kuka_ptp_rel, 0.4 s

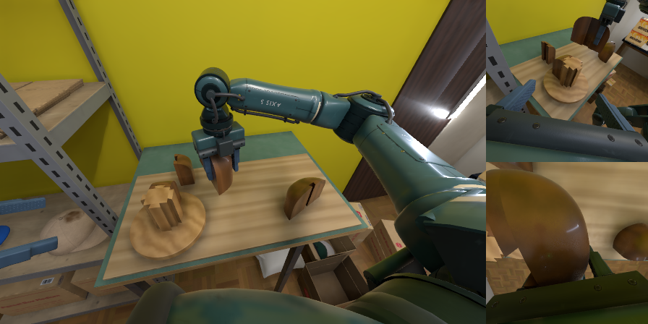R joints 87 32 -78 101 -89 102 64, 443 -112 198, -3 0 -100, 8 -100 0, 61. L joints 59 92 -64 124 -44 40 -58, 402 236 231, 37 -78 -50, -90 -43 0, 110. Torso joints 431. Base. Head -22 41. Camera 108 -32 518, 70 -29 -65, -38 -93 0

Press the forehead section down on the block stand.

R: PTP_REL {A1 5.92, A2 -11.56, A3 -3.60, A4 -2.99, A5 4.79, A6 -2.22, A7 22.79}
R: GRIP(52.1)
L: PTP_REL {A1 1.11, A2 0.02, A3 -0.08, A4 0.04, A5 -0.21, A6 0.61, A7 0.99}
SET_torso({t1 -5.0})
